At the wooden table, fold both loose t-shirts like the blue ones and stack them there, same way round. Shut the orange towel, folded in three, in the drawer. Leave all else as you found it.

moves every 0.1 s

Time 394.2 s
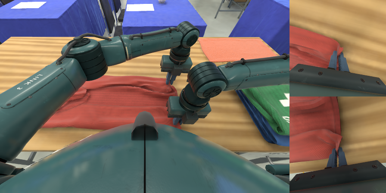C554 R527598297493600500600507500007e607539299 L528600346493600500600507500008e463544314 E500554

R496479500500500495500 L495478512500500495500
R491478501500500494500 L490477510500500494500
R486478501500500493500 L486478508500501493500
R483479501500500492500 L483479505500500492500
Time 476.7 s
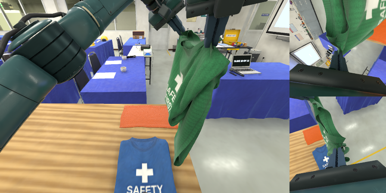C534 R535510325526584548596483478004e591483274 L535511381571561535429561536003e459511305 E500534

E500570
hold
hold
hold
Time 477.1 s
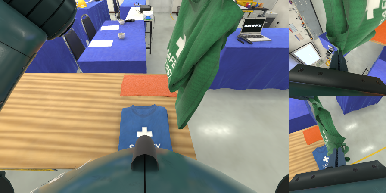C548 R535505328526584548596483478004e591478277 L535507383571561535429561536003e459507308 E500548

hold
hold
hold
hold
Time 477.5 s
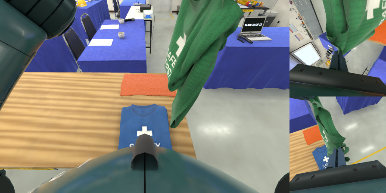C548 R535505328526584548596483478004e591478277 L535507383571561535429561536003e459507308 E500548

hold
hold
hold
B500502500
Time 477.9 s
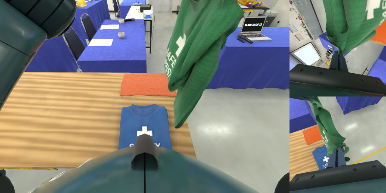C548 R535505328526584548596483478004e591478277 L535507383571561535429561536003e459507308 E500548

B500505500
B500507500
B500509500
B500512500
